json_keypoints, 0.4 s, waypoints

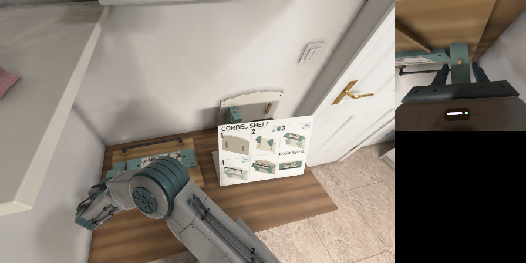R -110 678 66, 40 71 -58, -87 49 -1, 58. Base. Head 50 50. Camera -27 209 761, 41 49 -77, 76 -65 0
{"arm": {"points": [-158.1, 593.0, 134.8, -75.7, 659.2, 65.9, -143.6, 697.3, 65.3]}, "base": [0.0, 0.0, 0.000], "head": [0.868, 0.880]}

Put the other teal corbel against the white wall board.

{"arm": {"points": [-146.3, 610.6, 105.3, -82.7, 687.7, 36.2, -116.0, 705.7, 36.0]}, "head": [0.873, 0.882]}
